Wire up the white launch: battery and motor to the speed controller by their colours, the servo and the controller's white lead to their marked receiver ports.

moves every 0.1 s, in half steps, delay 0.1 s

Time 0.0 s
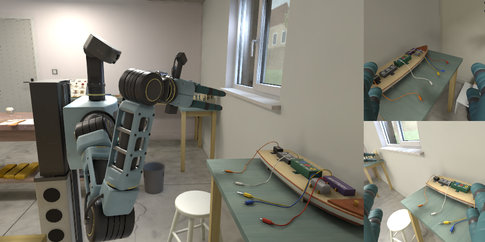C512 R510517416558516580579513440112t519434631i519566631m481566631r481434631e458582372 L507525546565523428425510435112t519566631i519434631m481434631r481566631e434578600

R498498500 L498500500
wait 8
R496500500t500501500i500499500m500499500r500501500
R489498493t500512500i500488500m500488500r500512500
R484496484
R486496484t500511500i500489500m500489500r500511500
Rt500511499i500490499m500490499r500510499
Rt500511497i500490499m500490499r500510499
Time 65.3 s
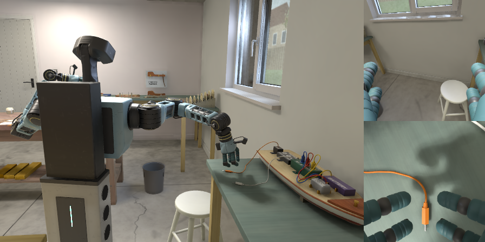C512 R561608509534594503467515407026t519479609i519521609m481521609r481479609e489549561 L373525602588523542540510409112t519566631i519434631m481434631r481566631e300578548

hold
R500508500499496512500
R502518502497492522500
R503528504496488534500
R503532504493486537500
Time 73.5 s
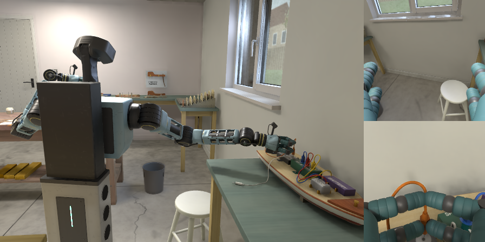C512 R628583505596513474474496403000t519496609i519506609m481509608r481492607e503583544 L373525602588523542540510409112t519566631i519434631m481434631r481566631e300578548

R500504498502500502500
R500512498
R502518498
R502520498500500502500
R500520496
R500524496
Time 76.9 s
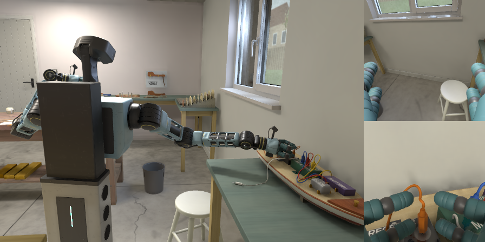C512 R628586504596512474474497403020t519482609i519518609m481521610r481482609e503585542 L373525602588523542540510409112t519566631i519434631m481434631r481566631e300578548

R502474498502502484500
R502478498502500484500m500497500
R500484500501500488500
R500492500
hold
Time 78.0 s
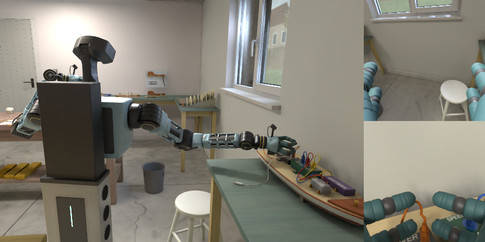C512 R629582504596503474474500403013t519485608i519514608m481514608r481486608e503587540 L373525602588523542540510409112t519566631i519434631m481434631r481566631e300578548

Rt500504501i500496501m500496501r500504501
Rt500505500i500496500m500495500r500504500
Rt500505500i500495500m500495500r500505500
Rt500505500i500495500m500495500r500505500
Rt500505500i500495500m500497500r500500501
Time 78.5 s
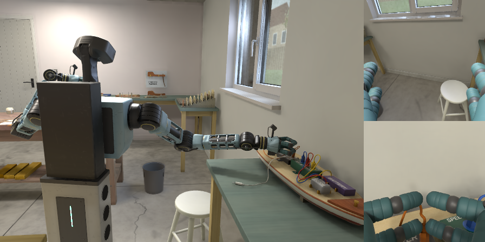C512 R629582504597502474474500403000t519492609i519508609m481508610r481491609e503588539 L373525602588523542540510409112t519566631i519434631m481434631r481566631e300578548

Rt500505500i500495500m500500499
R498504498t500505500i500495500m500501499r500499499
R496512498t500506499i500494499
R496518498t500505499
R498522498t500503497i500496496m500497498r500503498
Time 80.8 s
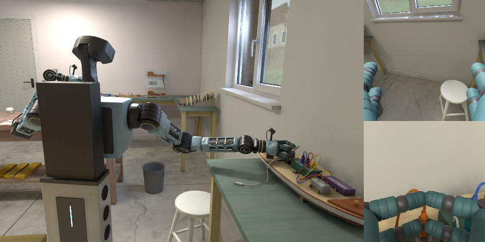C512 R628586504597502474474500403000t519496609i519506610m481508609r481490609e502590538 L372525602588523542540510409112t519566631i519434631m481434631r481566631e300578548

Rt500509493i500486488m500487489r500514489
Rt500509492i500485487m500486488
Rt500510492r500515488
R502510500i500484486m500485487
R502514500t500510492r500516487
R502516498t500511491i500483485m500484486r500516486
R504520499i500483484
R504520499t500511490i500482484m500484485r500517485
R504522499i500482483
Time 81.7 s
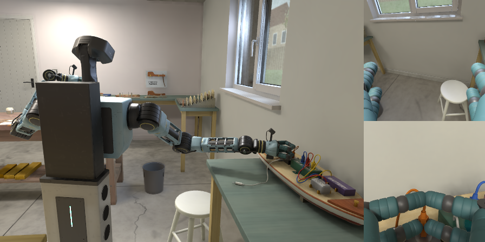C512 R628587504597502474474500403000t519497609i519506610m481507609r481490609e502591538 L372525602588523542540510409112t519566631i519434631m481434631r481566631e300578548

R504522499t500512489i500482482m500483484r500518484
Ri500481481m500483483r500518483
Rm500482483r500519483
R504514499502500500500
hold
hold
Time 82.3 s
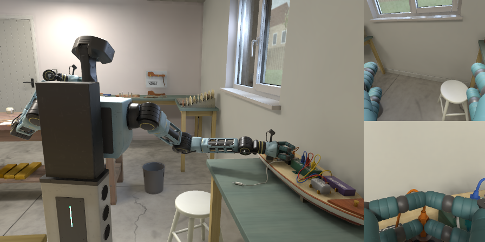C512 R628588504597502474474500403000t519497609i519506610m481507609r481491609e502591538 L372525602588523542540510409112t519566631i519434631m481434631r481566631e300578548

hold
R502504498500500500500
R498494498
hold
R498492498500500498500
hold
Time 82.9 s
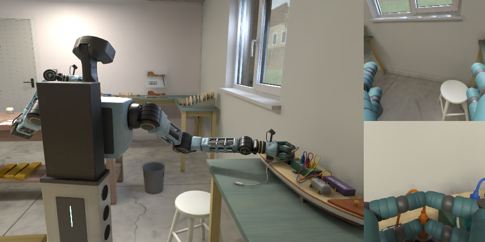C512 R628588504596503474474500403000t519497609i519506610m481507609r481491609e501590539 L373525602588523542540510409112t519566631i519434631m481434631r481566631e300578548

hold
hold
R500504496
R502512496
hold
Ri500481482r500518483
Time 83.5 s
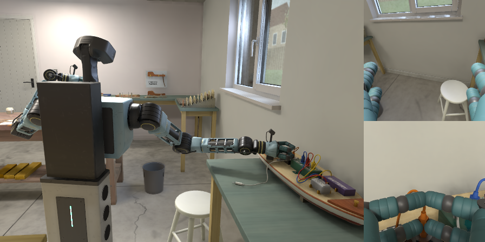C512 R628588504596501474474500404000t519497609i519506610m481507609r481491609e501591538 L373525602588523542540510409112t519566631i519434631m481434631r481566631e300578548

R502508498t500507493i500487487m500487488r500514488
R500504498t500496498i500499495m500498496r500503496
R500502498t500489500i500508499m500507500r500495500
R500500498t500490501i500509500m500508500r500494500
R498500498m500509501r500494501
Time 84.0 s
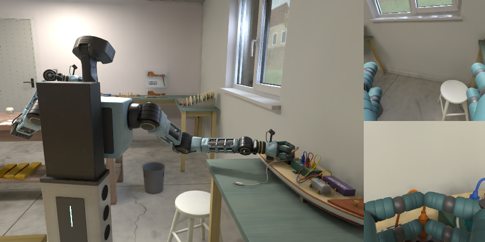C512 R628588504596502474474500403003t519490608i519509608m481509608r481489608e501591538 L373525602588523542540510409112t519566631i519434631m481434631r481566631e300578548

R494496499t500497501m500508501
R474488501m500507501r500499500
R455474503501500504500t500494500i500506500m500511501r500495500
R443458491506500515500t500494500i500506500m500510500r500495500e467484538
R443446475513500528500m500504500e486456547
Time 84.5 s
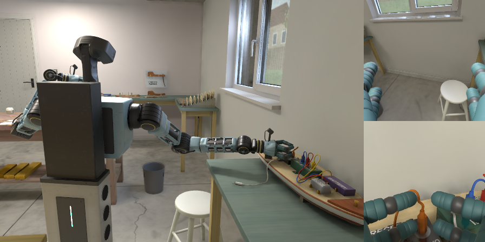C512 R624585504596503474474500403018t519482609i519517609m481521609r481483609e497590542 L373525602588523542540510409112t519566631i519434631m481434631r481566631e300578548

R447450459518500536500i500503500m500499500e507436545
R450464449521500541500m500497500e519424541
R448482447521500543500e527426529
R446498449523502545500e528430522
R439512452523502545500m500499500
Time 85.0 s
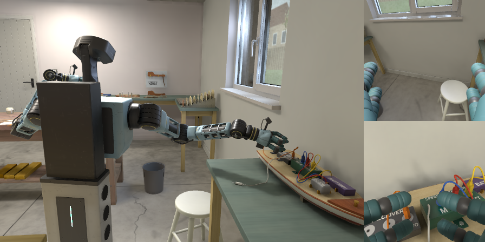C512 R613578496592531476474505404026t519479609i519521609m481522609r481479609e500577549 L373525602588523542540510409112t519566631i519434631m481434631r481566631e300578548

R435520456523502545500
R431530457523500545500
R428536461521500545500
R424546462521500545500
R420552464521502545500
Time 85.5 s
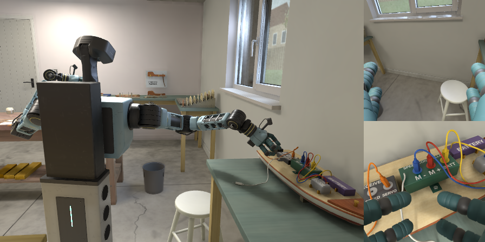C512 R599584488577561483471511405026t519479609i519521609m481521609r481479609e505567550 L373525602588523542540510409112t519566631i519434631m481434631r481566631e300578548

R414558465523502545500
R411562467523500545500
R409566469521500545500
R411568473521500543500
R418562476517500538500
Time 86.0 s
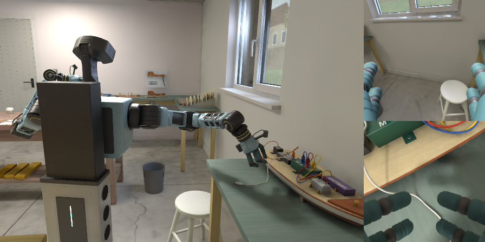C512 R580597481554584494466515407026t519479609i519521609m481521609r481479609e510563547 L373525602588523542540510409112t519566631i519434631m481434631r481566631e300578548

R428556481516500534500
R444544483511500528500
R459532487509500521500
R475518491
hold
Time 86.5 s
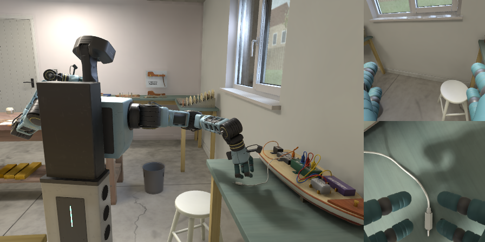C512 R567608478536593503463517409026t519479609i519521609m481521609r481479609e514562544 L373525602588523542540510409112t519566631i519434631m481434631r481566631e300578548

hold
hold
hold
R500508500499494512500
R502516502495490522500
R503524506494484532500
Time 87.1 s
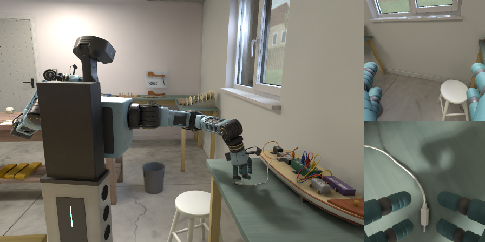C512 R566609478531595503463515408026t519479609i519521609m481521609r481479609e515562543 L373525602588523542540510409112t519566631i519434631m481434631r481566631e300578548

R503526506494482535500
R503530508493482539500
R501532506493482537500
R501536504494486530500
R500536502498490518500
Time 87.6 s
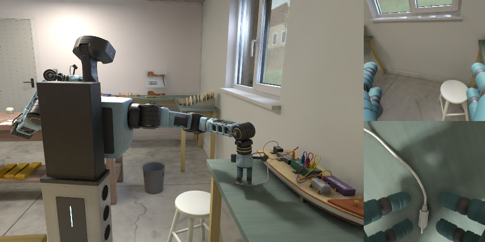C512 R566615480506600501473502404026t519479609i519521609m481521609r481479609e517565539 L373525602588523542540510409112t519566631i519434631m481434631r481566631e300578548

R500526500
hold
R498502500500500500500
R498500500t500505500i500495500m500495500r500505500
hold
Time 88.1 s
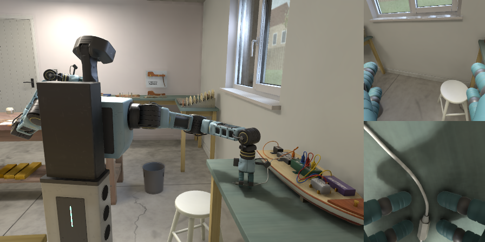C512 R566619480500600500476500403026t519479609i519521609m481521609r481479609e518566539 L373525602588523542540510409112t519566631i519434631m481434631r481566631e300578548

Rt500505500i500495500m500495500r500505500
Rt500505500i500495500m500495500r500505500
Rt500505500i500495500m500495500r500505500
Rt500505500i500495500m500495500r500505500
Rt500505500i500495500m500495500r500505500
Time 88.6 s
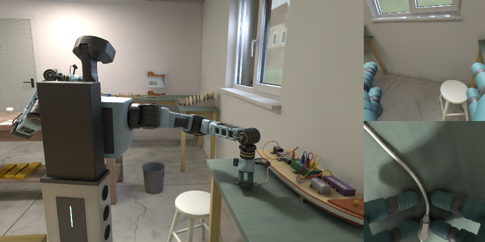C512 R566620480500600500476500403009t519488609i519513609m481513609r481487609e518566539 L373525602588523542540510409112t519566631i519434631m481434631r481566631e300578548

Rt500505500i500495500m500499500r500501500
Rt500505500i500495500m500501500r500499500
Rt500504500i500495501
Rt500505499i500495500
R500498498t500506500i500495500
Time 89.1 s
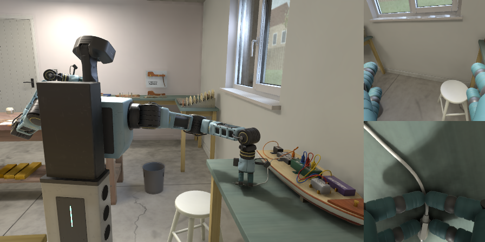C512 R566619480500600500476500403000t519494610i519508610m481513609r481487609e518566539 L373525602588523542540510409112t519566631i519434631m481434631r481566631e300578548

R500496498t500506499i500494499
R500492498t500502498i500497498m500498499r500503499
R498490498t500504495i500493494m500494497r500506497
R498484498500500498500r500506497
R498478500499500496500t500505496i500493495e495502505
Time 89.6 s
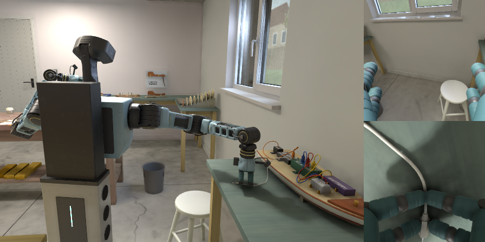C512 R566618480500600500476500403000t519495610i519507611m481510608r481491608e518566539 L373525602588523542540510409112t519566631i519434631m481434631r481566631e300578548

R500470500497500490500e491506509
R500468498498498488500e488504513
R500474498498500488500e491500511
hold
R498494498500500498500
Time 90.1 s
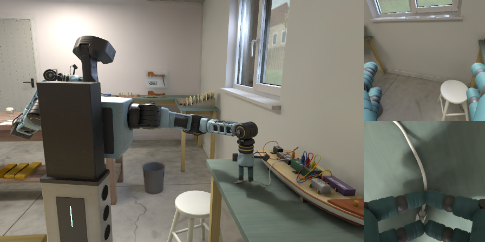C512 R567613480507600498476500403000t519495610i519507611m481508607r481493607e516566541 L373525602588523542540510409112t519566631i519434631m481434631r481566631e300578548

R498498498
hold
hold
R498514498501500504500
R498526498503500510500
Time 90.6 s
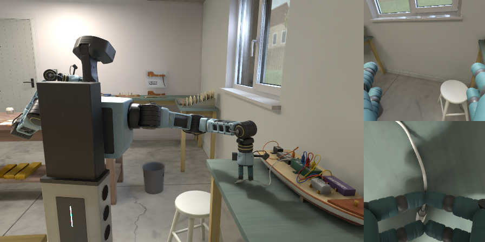C512 R567613480507600498476500403000t519495610i519507611m481508607r481493607e516566540 L373525602588523542540510409112t519566631i519434631m481434631r481566631e300578548

R498534498502500512500
R498532500502500512500
R498522500t500500498i500498497m500503501r500497501
Rt500491499i500507498m500509502r500491502
Rt500485499i500513499m500512502r500486504
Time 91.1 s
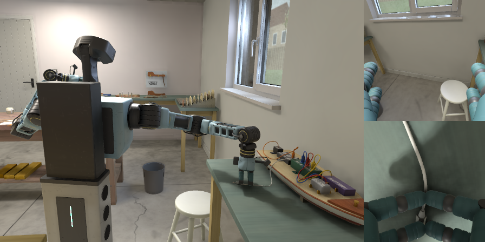C512 R566618480500600500476500403000t519494610i519507610m481509607r481494605e518567538 L373525602588523542540510409112t519566631i519434631m481434631r481566631e300578548

Ri500513500m500511502r500485505
Rt500491500i500509500r500485506
Rm500503500r500486506
Rr500488505
R500496498500500498500r500498501
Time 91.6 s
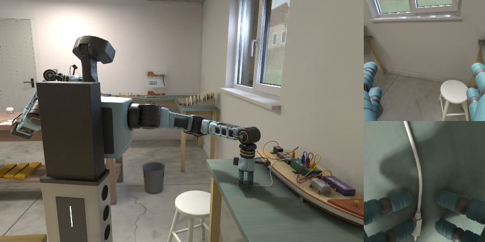C512 R566619480499600500476500403026t519479609i519521609m481521609r481476610e518567538 L373525602588523542540510409112t519566631i519434631m481434631r481566631e300578548

R499480496501504492500r500503499
R497466496504506486500r500505499
R497458494505512476500
R495460491506514468500
R495466489507518463500
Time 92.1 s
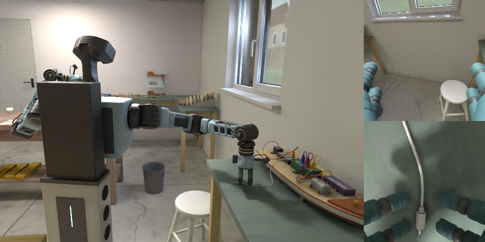C512 R566614480508600502472504404026t519479609i519521609m481521609r481478610e517565540 L373525602588523542540510409112t519566631i519434631m481434631r481566631e300578548

R495472491507518461500
R495478491504516466500
R497482494503512474500
hold
hold
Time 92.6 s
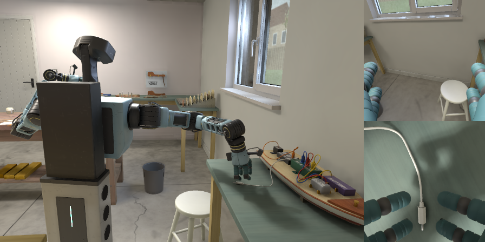C512 R566609478532595503464515408026t519479609i519521609m481521609r481479609e514562544 L373525602588523542540510409112t519566631i519434631m481434631r481566631e300578548

R500498498500500498500
hold
hold
R500508502499498510500
R501516504497494522500
R503524506496490532500
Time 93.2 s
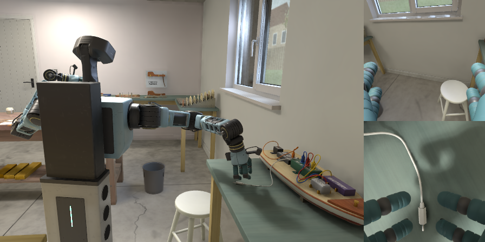C512 R566609479531595503464515408026t519479609i519521609m481521609r481479609e514563544 L373525602588523542540510409112t519566631i519434631m481434631r481566631e300578548

R505526507495490538500
R505530509495488540500
R503534508495490538500
R501536506497492528500
R501534504498494518500
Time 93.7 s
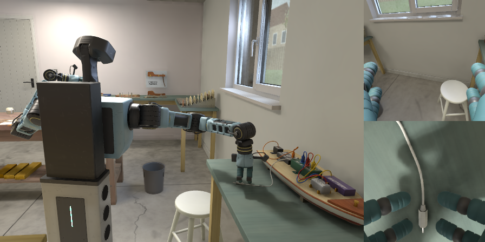C512 R567615480505600501469502405027t519479609i519521609m481521609r481479609e517565539 L373525602588523542540510409112t519566631i519434631m481434631r481566631e300578548

R500524502
hold
hold
Rt500505500i500495500m500495500r500505500
hold
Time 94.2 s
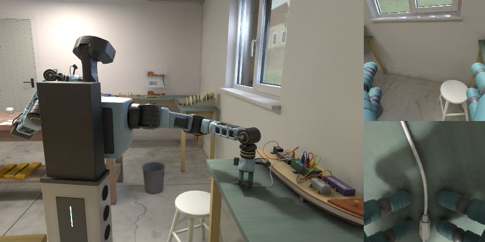C512 R567619481500600500471500404026t519479609i519521609m481521609r481479609e518566539 L373525602588523542540510409112t519566631i519434631m481434631r481566631e300578548

Rt500505500i500495500m500495500r500505500
Rt500505500i500495500m500495500r500505500
Rt500505500i500495500m500495500r500505500
Rt500505500i500495500m500495500r500505500
Rt500505500i500495500m500495500r500505500
